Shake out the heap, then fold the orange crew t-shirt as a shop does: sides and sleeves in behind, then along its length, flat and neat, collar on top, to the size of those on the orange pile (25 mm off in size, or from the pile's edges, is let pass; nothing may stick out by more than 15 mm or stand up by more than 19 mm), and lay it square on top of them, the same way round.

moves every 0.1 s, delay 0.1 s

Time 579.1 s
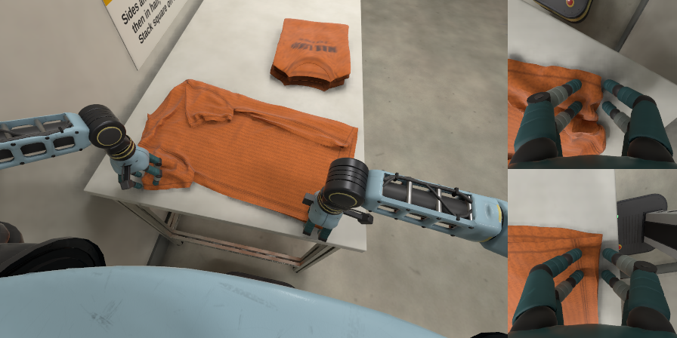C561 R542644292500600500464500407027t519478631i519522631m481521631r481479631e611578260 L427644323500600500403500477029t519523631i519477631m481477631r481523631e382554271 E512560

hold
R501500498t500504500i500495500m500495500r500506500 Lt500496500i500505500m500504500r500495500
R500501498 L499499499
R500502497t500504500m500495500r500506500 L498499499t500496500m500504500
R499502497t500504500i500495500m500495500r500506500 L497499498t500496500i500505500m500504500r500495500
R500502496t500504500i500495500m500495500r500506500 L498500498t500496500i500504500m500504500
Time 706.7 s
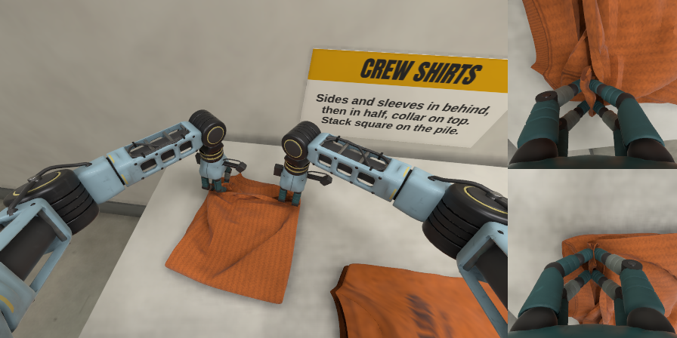C549 R528640343500600500470500404000t518494631i519508632m481504631r481492631e581575288 L475640353500600499470499405000t518501631i519485632m481490632r481506633e423578296 E506549

L502506505
hold
L500500500501500500500
hold
hold
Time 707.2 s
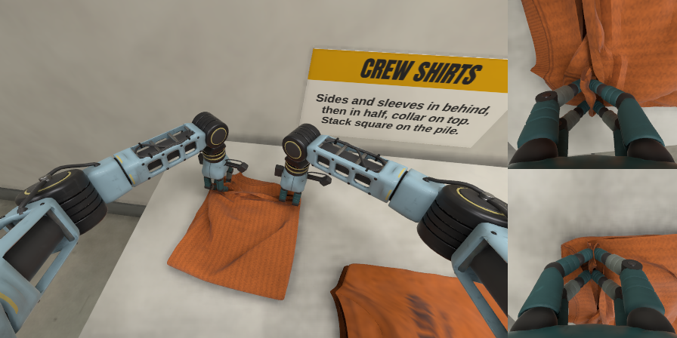C549 R529642345500600500470500404000t518494631i519508632m481504631r481492631e579576288 L476642355500600500470500405000t518501631i519485632m481490632r481506633e426579297 E506549

E500507
E500526
E500544
E500549
hold
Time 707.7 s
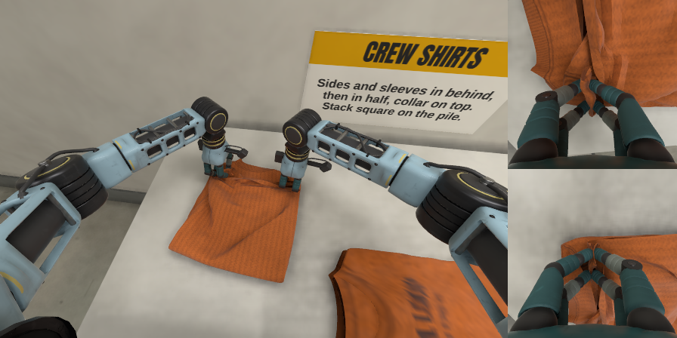C554 R529641346500600500470500405000t518494631i519508632m481504631r481492631e579574289 L476641356500600500470500405000t518501631i519485632m481490632r481506633e426577298 E506553

hold
hold
hold
hold
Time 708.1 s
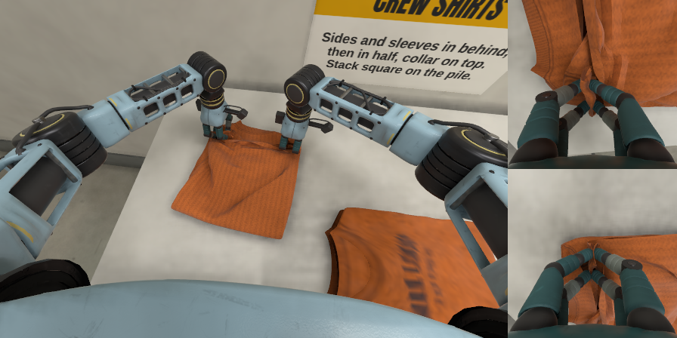C561 R529638348500600500470500405000t518494631i519508632m481504631r481492631e579572291 L476638358500600500470500405000t518501631i519485632m481490632r481506633e426575301 E506560

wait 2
R500502500t500520489i500469480m500471480r500528482 L501501500t500480487i500533481m500532479r500467477
R501503501t500508494i500482489m500485489r500516490 L501503501t500493494i500521489m500519488r500481487
R501504502t500491499i500504497m500507498r500495498 L502504502t500513499i500502497m500498497r500505497
R501503502t500481500i500517499m500520500r500483500 L501504502t500523501i500490500m500485499r500519499
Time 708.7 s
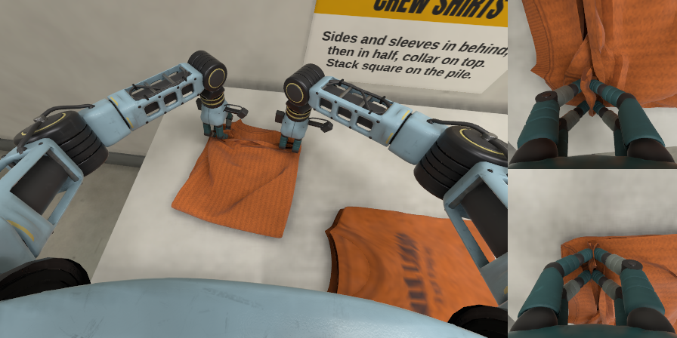C561 R529639348500600500470500405000t518493630i519508631m481505631r481492630e579572291 L476639359500600500470500405001t518503630i519486631m481490632r481506632e426575301 E506560

R501502502t500480501i500520500m500522500r500481501 L502502503t500524501i500486501m500483500r500521500
R501501502t500487501m500517501 L501501503t500519500i500487501
R502500503t500496500i500507500m500507500r500494500 L502499504t500509500i500494500m500493500r500507500
R502499503r500499500 L502499504t500501500m500498500
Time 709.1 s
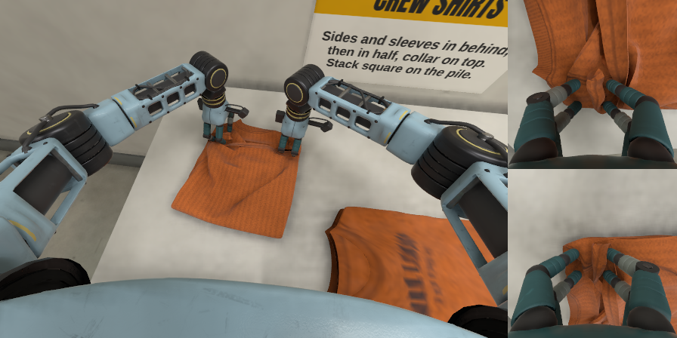C561 R529640349500600500470500405035t518474631i519526631m481525631r481475631e578572291 L477640360500600500470500405037t518528631i519475631m481475631r481526631e428575301 E506560

R502498504 L502498505t500499500i500502499m500502499r500497499
R502498504 L502498505t500494499i500511498m500511498r500489498
R502497505 L502497506t500489498i500518495m500518495r500482495
R502496506 L502495507t500488497i500519494m500519494r500481494
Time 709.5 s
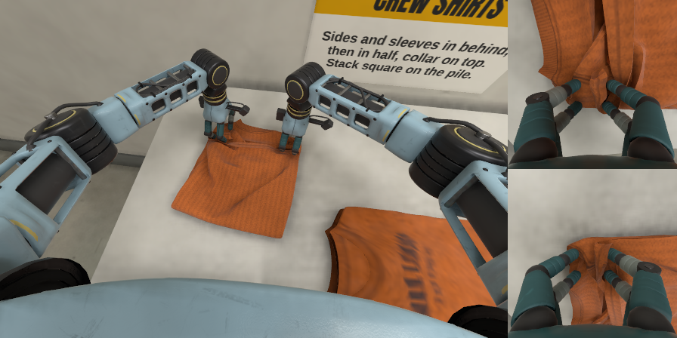C561 R530640351500600500470500405036t518474631i519526631m481526631r481474631e577572291 L477640362500600500470500405030t518526630i519479630m481479630r481521630e430575302 E506560

R502493506 L503493507t500492498i500511497m500511497r500489497
R503490506 L503489507t500497500i500503500m500503500r500497500
R502484505 L502484506i500497503m500497503r500503503
R502479504 L502479505t500501502i500496503m500496503r500504503
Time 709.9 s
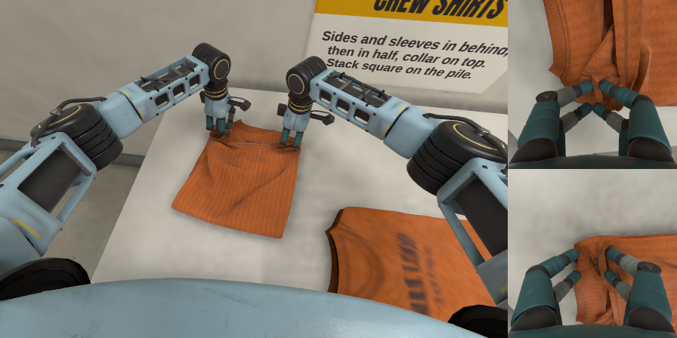C561 R530637353500600500470500405036t518474631i519526631m481526631r481475631e576571292 L478637365500600500470500405007t518516629i519493627m481492627r481508627e433573303 E506560

R501473502 L502473503t500507502i500485504m500485504r500515504
R501468500 L501469500t500509502i500484503m500484503r500516503e499485506
R500465497 L499465497
R499464495 L498464494r500507500
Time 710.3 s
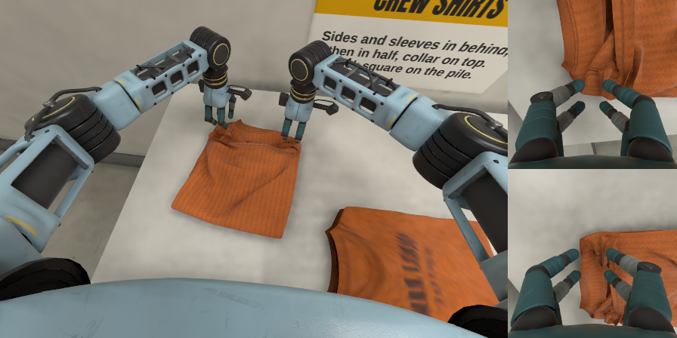C561 R531629354500600500470500405036t518474631i519526631m481526631r481475631e577568293 L479629366500600500470500405027t518523631i519479631m481479631r481521631e433570304 E506560

R498466492e506485503 L497465491
R497470491e505486503 L497469489
R498476490 L497476489
R498483492 L498484490
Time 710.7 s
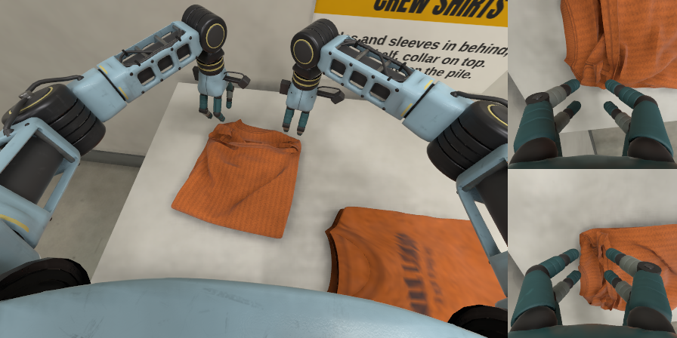C561 R530618353500600501470501405036t518474631i519526631m481526631r481475631e580563294 L478618364500600501470501405034t518525631i519475631m481475631r481526631e429566305 E506560

R499490494 L498490493
hold
hold
hold
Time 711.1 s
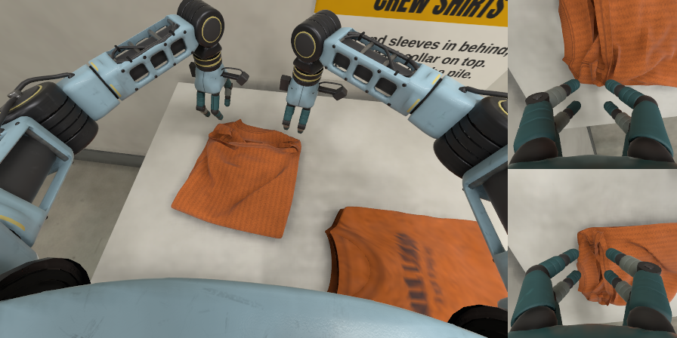C561 R530614351500600500470500405036t518474631i519526631m481526631r481475631e581561294 L477614362500600500470500405034t518525631i519475631m481475631r481526631e426565304 E506560

L500500499
hold
R500506495t500504500i500496500m500496500r500504500 L498506496t500495500i500505500m500506500r500495500
R499516489499499499500 L494516489500498500500
R497526483t500504500m500496500r500504500 L491526482t500494500i500505500m500506500r500495500
R495531480t500504500i500496500m500496500r500504500 L490531476t500494500i500505500m500506500r500495500
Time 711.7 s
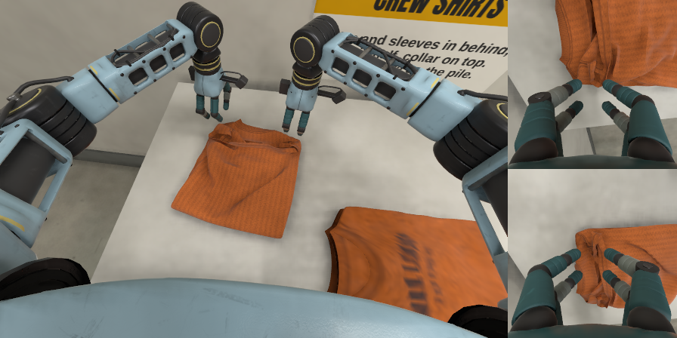C561 R529617349500600500471500404029t518477631i519523631m481523631r481478631e581562293 L476617360500600500471500404026t518521631i519479631m481479631r481522631e425566304 E506560

R494531479500499500500t500504500i500496500m500496500r500504500 L491531474t500494500i500505500m500506500r500495500
R495530480t500504500m500496500r500504500 L493529476t500494500i500505500m500506500r500495500
R496527484t500504500i500496500m500496500r500504500 L495526481t500494500i500505500m500506500r500495500
R498524488t500504500m500496500r500504500 L497523487t500494500i500505500m500506500r500495500
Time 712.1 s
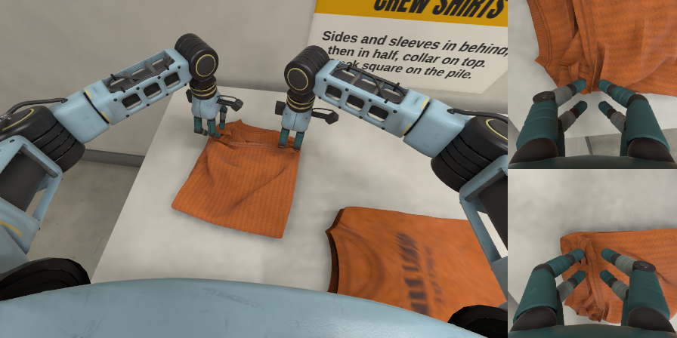C561 R528628343501600500472500404021t518482631i519519631m481518631r481482631e583567291 L473628353500600500472500404014t518514631i519484631m481485631r481517631e419572299 E506560

R499520492t500504500i500496500m500496500r500504500 L498520491t500494500i500505500m500506500r500495500
R499516494t500504500i500496500m500496500r500504500 L498517493t500494500i500505500m500506500r500495500
R499514496t500504500m500496500r500504500 L499514495t500495500i500505500m500506500r500495500
R499512497t500504500i500496500m500496500r500504500 L499512497t500494500i500505500m500506500r500495500
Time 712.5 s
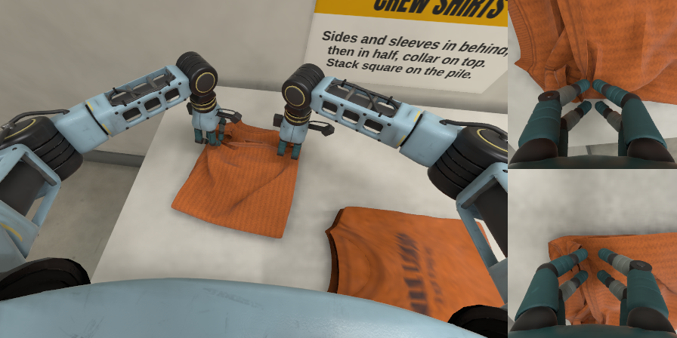C561 R527635341500600499472500404012t518487631i519515631m481514631r481486631e584571290 L472634350500600500472500404001t518506631i519490631m481492631r481511631e417575297 E506560

R500512498t500504500m500496500r500504500 L500511498t500494500i500505500m500506500r500495500
R501512499t500504500i500496500m500496500r500504500 L501510500i500506499m500506499r500495500
R501510501t500504500i500496500m500496500r500504500 L501508502i500507499m500505499r500494500
R502508503t500504500m500501500r500498500 L502506504i500509498r500493499
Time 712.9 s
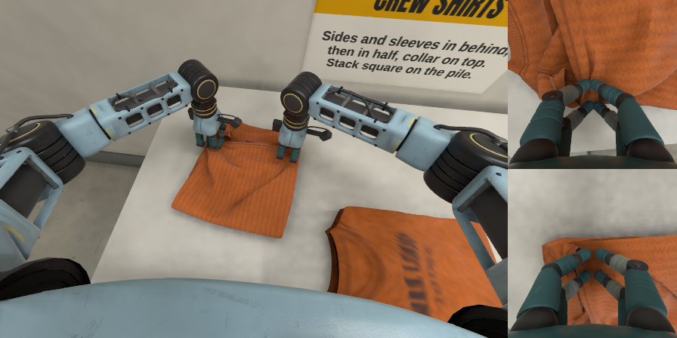C561 R527639340500600499472500404003t518492631i519511631m481510631r481491631e583573289 L472638350500600500472500404000t518503633i519491633m481496632r481509632e417576297 E506560

R502505506t500504500i500496500 L502505507i500509498r500492498
R503503509t500504500 L504503511t500492496i500511495m500511495r500490495
R504501511t500504500i500496500 L505502515t500484491i500523487m500523487r500478488
R505501512t500505500i500495500 L506501517t500477485i500532478m500533477r500469479e518495509
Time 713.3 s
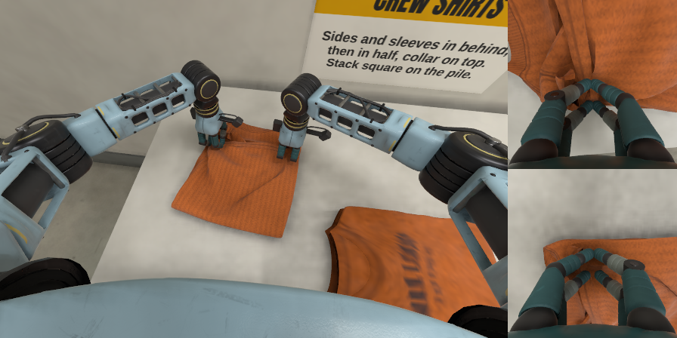C561 R527641343500600499472499404000t518495631i519509631m481511631r481489630e581573290 L473640353500600500472500404000t518503633i519492633m481495633r481507632e420577298 E506560

R505501513 L506501518t500477484i500534476m500534475r500467477
R505501513i500493499 L506501518
R504501513i500492499r500499501 L506501517t500478486m500533476
R504501513i500491499 L506502517
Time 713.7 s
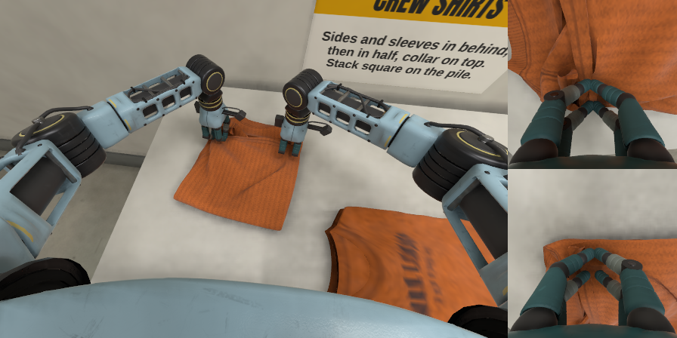C561 R529641347500600499472499404000t518497632i519509633m481511631r481489630e579573291 L475641359500600499472499404000t518502631i519493632m481496632r481506632e425575300 E506560

R504501512t500510495i500485493m500489496r500510496 L506502516
R504502512t500518490i500474484m500478489r500522489 L505502516
R504503511t500524485i500465475m500471482r500529482 L504503514
R503504510i500466476m500476484r500524484 L504504512i500533477
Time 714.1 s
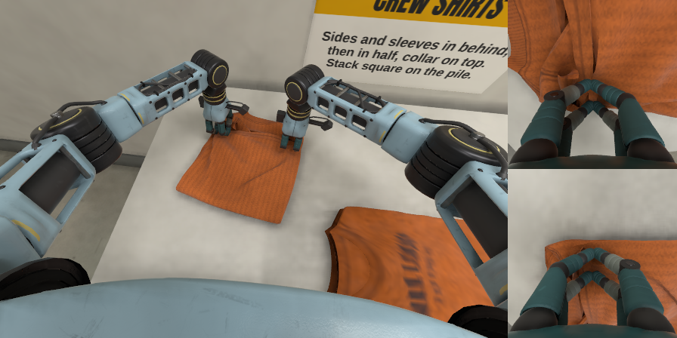C561 R530642352500600499472499404000t518497632i519507633m481505629r481494629e576572292 L477642365500600499472500404000t518502631i519493632m481496632r481506632e432575303 E506560

R503504507r500524485 L503504509
R502505505 L502505506
L501505504
hold
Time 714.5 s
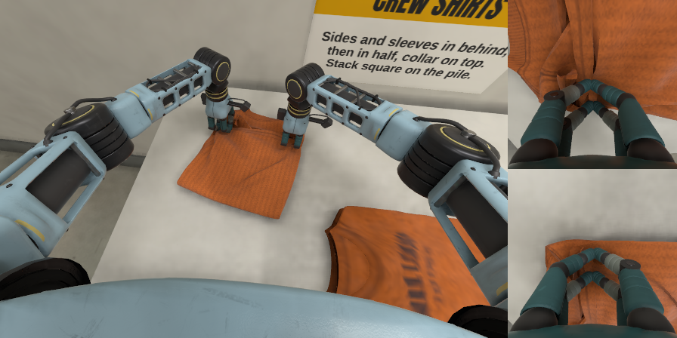C561 R531643355500600499472499404000t518498632i519507633m481505629r481495629e573572293 L478642368501600500471500404000t518503631i519493632m481496632r481506632e437574304 E506560

R501500501 L500501501
R501493501 L500495501
R500483499 L500485499
R500471497 L499472497
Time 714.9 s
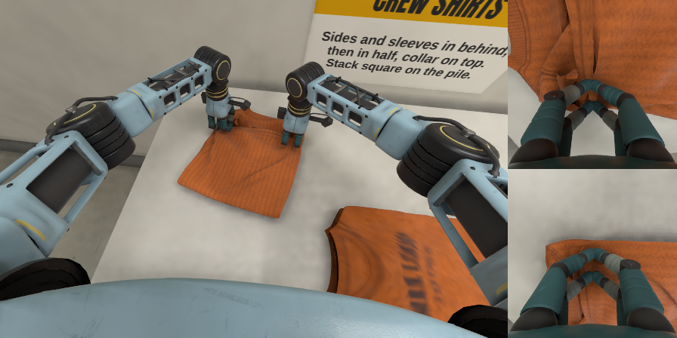C561 R531642355500600499472500404000t518498632i519507633m481505629r481495629e572572293 L478641369500600500471500404000t518503631i519493632m481496632r481506632e438573304 E506560

R499461492e515484503 L498461492
R497455488 L496455487
R497461488 L496462487
R498476492 L497476491
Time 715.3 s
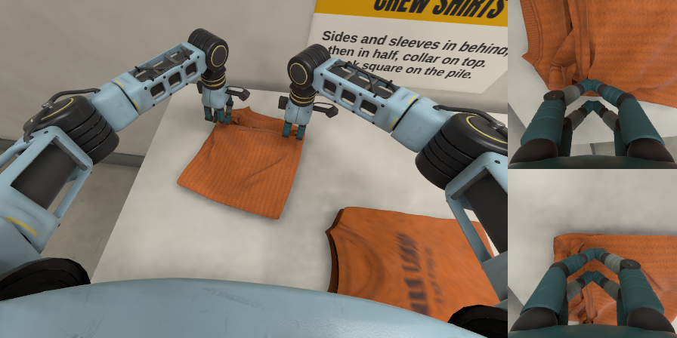C561 R530629353500600500472500404000t518498632i519507633m481505629r481495629e578568293 L477629366500600501471501404000t518502631i519493632m481496632r481506632e432571304 E506560

hold
Rt500514490i500472483m500482490r500517490 Lt500502500i500503499m500500499r500498499
hold
Rt500517488i500469479m500479487r500521487
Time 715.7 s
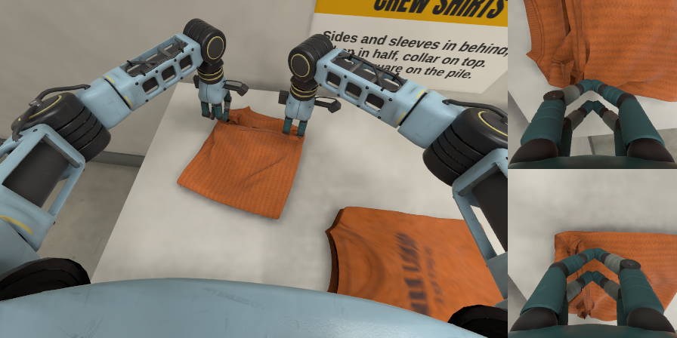C561 R530625351500600500472500404000t518497631i519507633m481505629r481495629e579565293 L477625365500600500472500404000t518504632i519493632m481495633r481507632e429569304 E506560

Rt500519488i500467477m500476485r500524485 Lt500494497i500510496m500509495r500491496
Lt500490495i500516492m500515492r500485492
L500499498t500489494i500518491m500517491r500483491
Lt500487493i500521489m500519489r500480489
Lt500485492i500524486m500523486r500477487
Lt501484491i500526484m500524485r500475485
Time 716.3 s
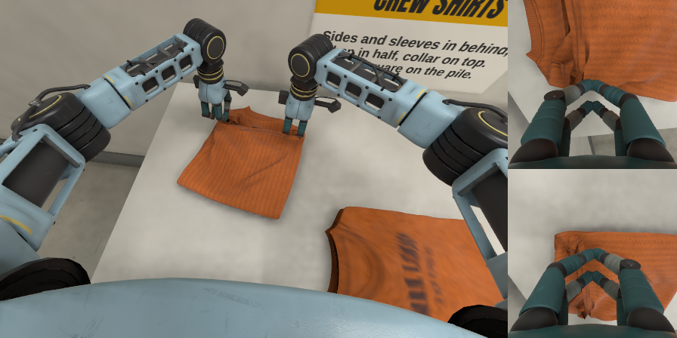C561 R530625351500600500472500404000t518497630i519506632m481505629r481495629e579565293 L477625364500600500472500404000t518504631i519494632m481495631r481506631e429569304 E506560

Lm500524485
hold
Lt500484491i500527483m500525484r500474484
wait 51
Lt500486492i500523486m500522487r500478487
Lt500494497i500517491m500515492r500484492
Lt500525506i500483505m500481505r500518505
Lt500566499i500438499m500437499r500562499
Lt500578487i500419487m500419487r500581487
Lt500564476
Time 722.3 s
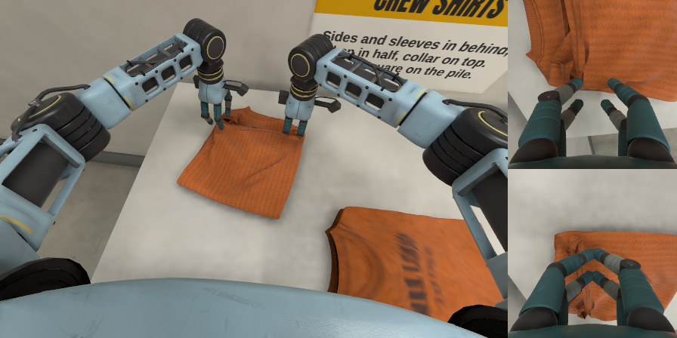C561 R530625351500600500472500404000t518497630i519506632m481505629r481495629e579565293 L477625364500600500472500404066t518546637i519463638m481463637r481537637e429569304 E506560

Lt500531481i500463482m500463482
Lt500514489i500479485m500480485r500521485
Lr500512490
hold
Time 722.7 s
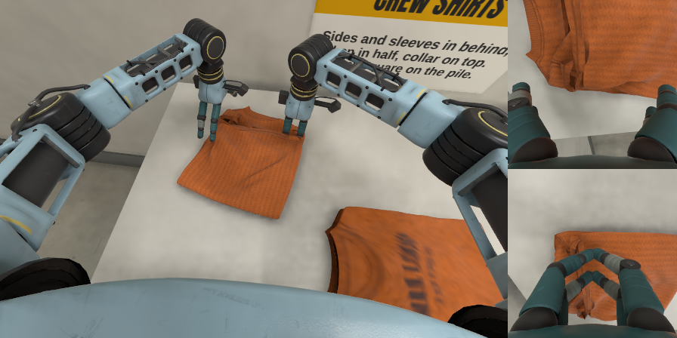C561 R530625351500600500472500404000t518497630i519506632m481505629r481495629e579565293 L477625364500600500472500404112t518591616i519410617m481410617r481590617e429569304 E506560

R502497497500503500500 L502499497500497500500
R504495494500507500500 L504499494500494500500e501498501
R508491491500512500500 L507499491500489500500
R511489487500517500500 L509499489500484500500
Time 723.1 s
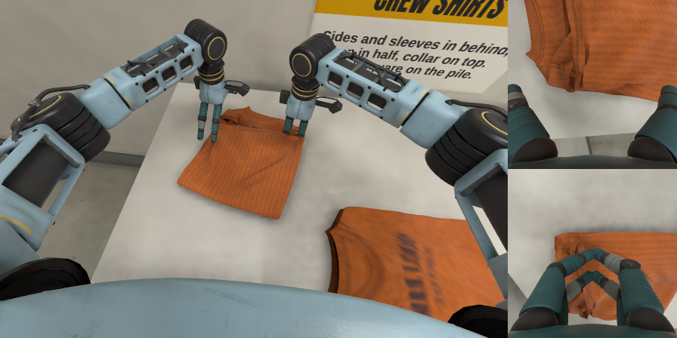C561 R531624351500600500467500405000t518497630i519506632m481505629r481495629e580565293 L477625364500600500475500403112t518592615i519406613m481406613r481594613e429569304 E506560

R513487485500520500500 L511500487500481500500
R513487484500521500500 L511500486500479500500
R513486485500521500500 L511500486500479500500
R513487484500522500500 L510500487500479500500
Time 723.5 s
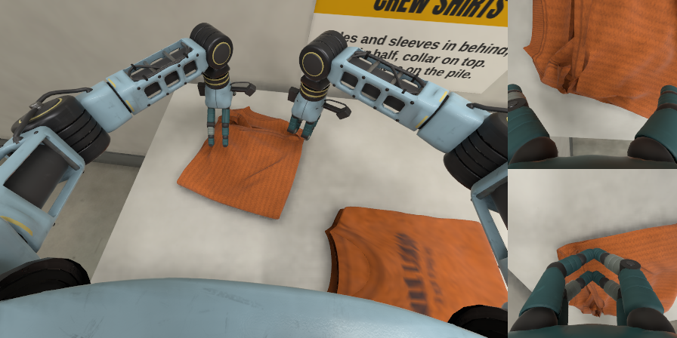C561 R535620346500600500447500415000t518497630i519506632m481505629r481495629e586565291 L481625360500600500497500400112t518592615i519406613m481406613r481594613e429570303 E506560

R513488484500522500500 L510501487500479500500
R513488484500522500500 L511501487500479500500
R513488484499522500500 L511501487500480500500
R513489484499522500500 L511501487500480500500
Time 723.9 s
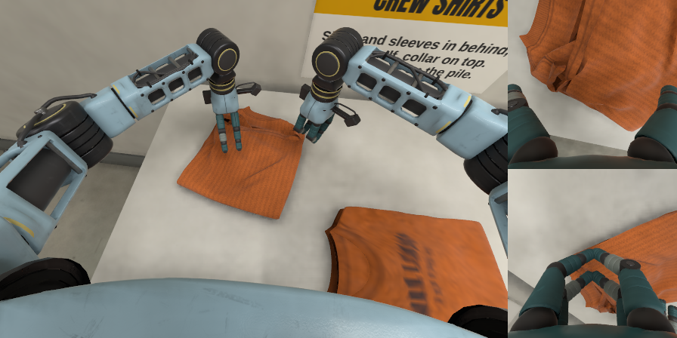C561 R539616341500600501428501431000t518497630i519506632m481505629r481495629e593565288 L484626356500600500521500402112t518592615i519406613m481406613r481594613e429572303 E506560

R513489484499521500500 L510501488500480500500
R513490484500521500500 L509501488499479500500
R513490483500521500500e515496491 L509502488499480500500
R512491483500522500500 L509502487500481500500
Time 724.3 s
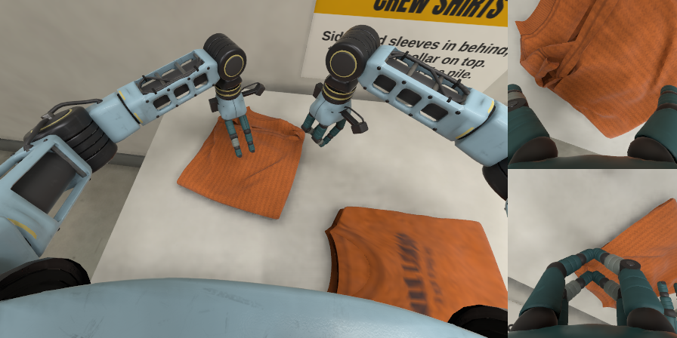C561 R543613336500600501413500451000t518497630i519506632m481505629r481495629e598565284 L488626352500600500544500410112t518592615i519406613m481406613r481594613e430574302 E506560

R512491482499522500500 L510502487500482500500e503503499
R513491482499522500500 L511502486500482500500
R513492482499522500500 L511503486500482500500
R513492482500521500500 L511504486500483500500
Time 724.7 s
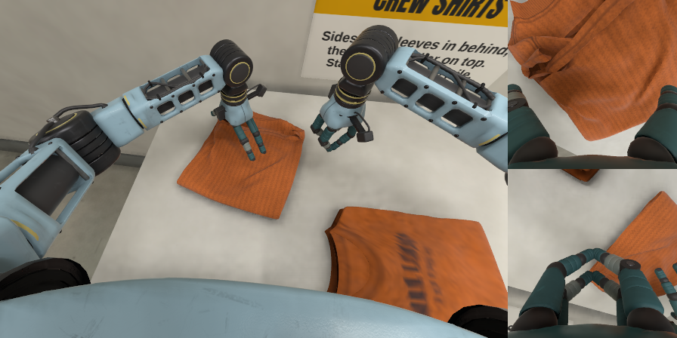C561 R548610331500600500403500474000t518497630i519506632m481505629r481495629e604564281 L491627348500600500562500421112t518592615i519406613m481406613r481594613e431576301 E506560

R512492482500521500500 L510505487500483500500
R512492482500522500500 L509506488500483500500
R512493482499522500500 L508507489500482500500
R512493483499522500500 L507508490500482499500
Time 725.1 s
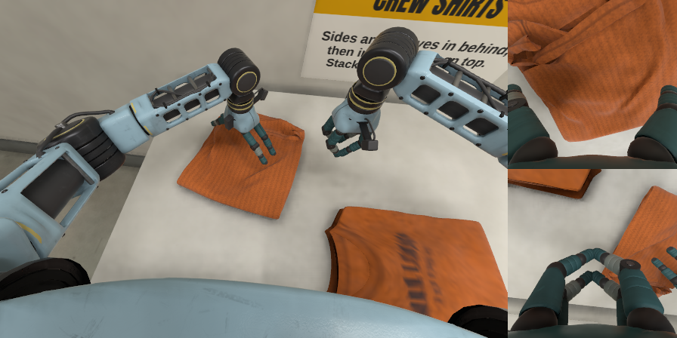C561 R552608325500600501400500499000t518497630i519506632m481505629r481495629e609564276 L494629344499600499576500435112t518592615i519406613m481406613r481594613e432578301 E506560

R512494483499521500500 L506509492500482499500
R511493484500522500500 L504510494500482500500
R510493485500522500500 L502514496500484500500
R509494486500521500500 L501519497500486500500
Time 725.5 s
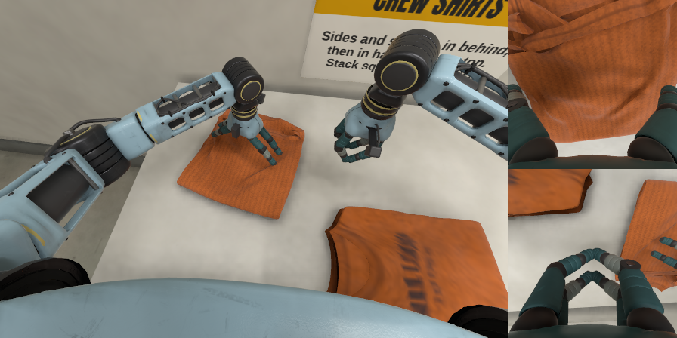C561 R556606320500600501403500524000t518497630i519506632m481505629r481495629e613564272 L497632342500600499588500453112t518592615i519406613m481406613r481594613e433581299 E506560

R508495488499519500500 L500522498500489500500
R506496491499515500500 L499521499501491500500
R503497494499510500500 L499515499
L499508499
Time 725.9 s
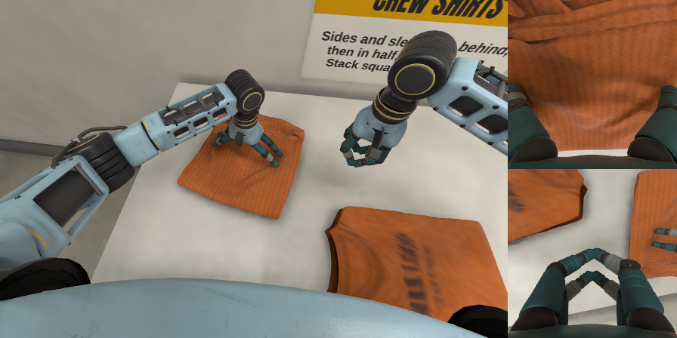C561 R559604317500600500410500544000t518497630i519506632m481505629r481495629e616563268 L497639342500600499594500465112t518592615i519406613m481406613r481594613e434584298 E506560

R500499498
hold
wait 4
L498500500
hold
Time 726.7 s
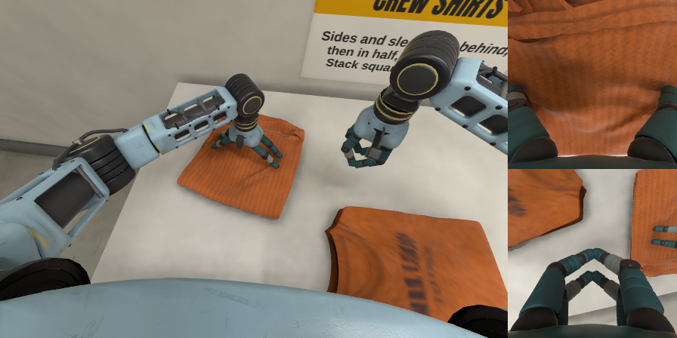C561 R559604316500600500411500546000t518497630i519506632m481505629r481495629e616563268 L497641342500600500594500466112t518592615i519406613m481406613r481594613e434585297 E506560

hold
hold
hold
L500503499
L500507499
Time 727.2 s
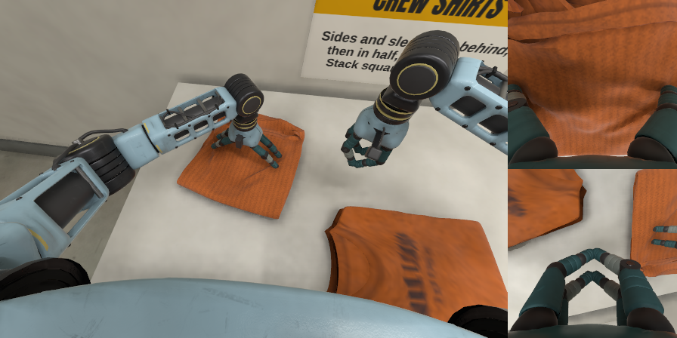C561 R559604316500600500411500546000t518497630i519506632m481505629r481495629e616563268 L496641342500600500594500466112t518592615i519406613m481406613r481594613e434585297 E506560

L500511499
L499511499500499499500
L499508499
L499504499
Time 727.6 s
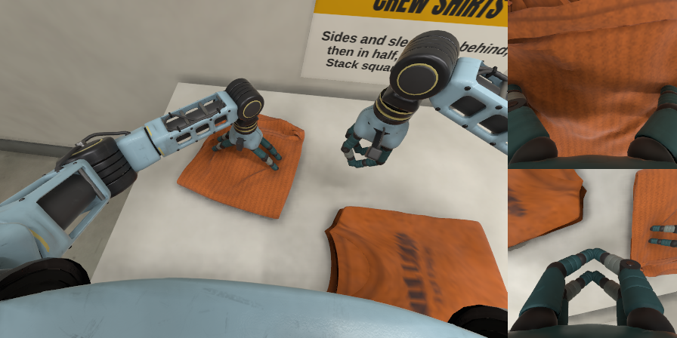C561 R559604316500600500411500546000t518497630i519506632m481505629r481495629e616563268 L497644342500600500594500466112t518592615i519406613m481406613r481594613e435586297 E506560

L499501499500500500500
hold
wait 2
L499501499
hold
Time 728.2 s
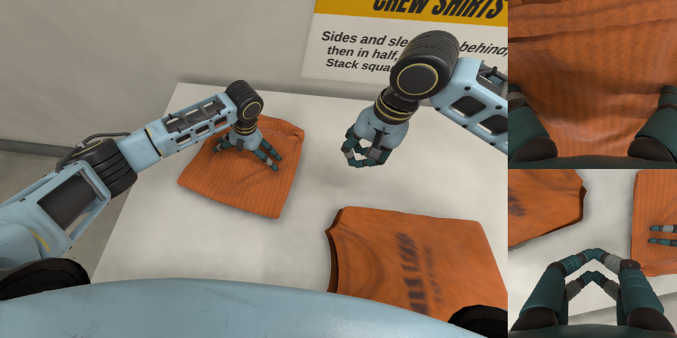C561 R559604316500600500411500546000t518497630i519506632m481505629r481495629e616563268 L496645342500600500594500466112t518592614i519406613m481406613r481594613e435586296 E506560

L499502499
L500503499e501497502
L500503499
L499503500
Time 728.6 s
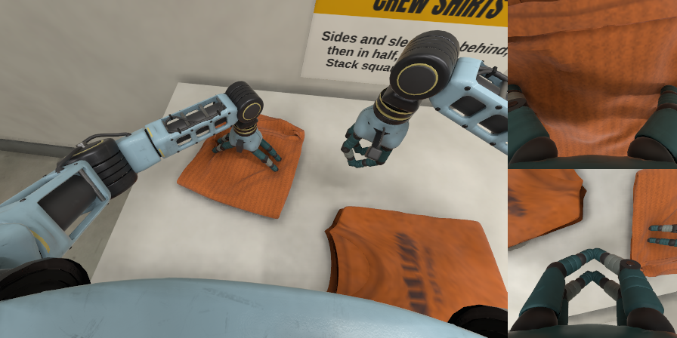C561 R559604316500600500411500546000t518497630i519506632m481505629r481495629e616563268 L497646342500600500594500466112t518592614i519405613m481406613r481594613e435586296 E506560

L499503500t500503498
L499503499
L499503499t500502498
L499503499
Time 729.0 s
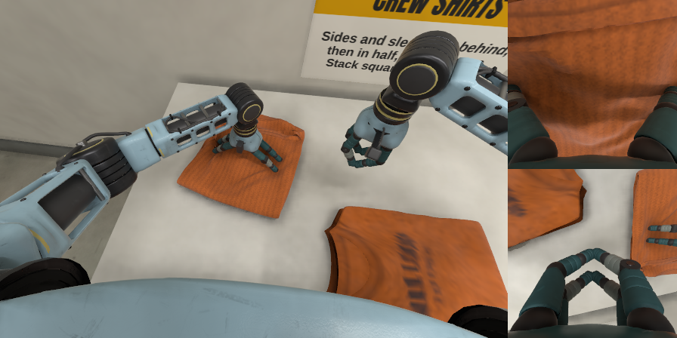C561 R559604316500600500411500546000t518497630i519506632m481505629r481495629e616563268 L497647342500600500594500466112t518595612i519405613m481406613r481594613e435586297 E506560

L499503499
L499504499i500501500
L499499499
Lt501500500
